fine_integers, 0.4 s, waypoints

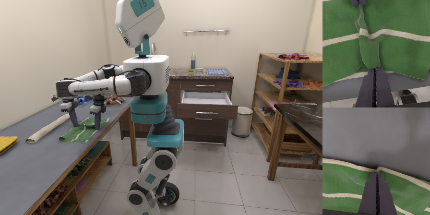R 546 0 809, -10 -1 -99, 4 -100 0, 2. L 402 -7 795, 21 -1 -98, -4 -100 0, 3. Base. Camera -192 1058 1351, 14 -93 -35, -99 -15 -2
54636,-22,80909,31324,692,-1644,219,40214,-717,79537,31159,-648,3298,296,0,0,0

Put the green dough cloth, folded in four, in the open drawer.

53713,-62,94565,31320,691,-1647,0,39294,-636,94428,31178,488,2473,7,8,1,0
